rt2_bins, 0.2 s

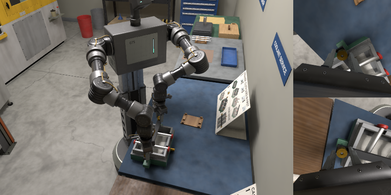R 594 -209 963, 0 1 -100, -98 22 0, 40. L 377 -8 964, -1 0 -100, 100 1 -1, 41. Base. Camera 1289 -518 1954, -71 33 -62, 44 90 -3

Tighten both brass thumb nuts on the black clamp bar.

0 128 128 127 128 128 209 161 128 128 128 128 127 208 161 128 128 128
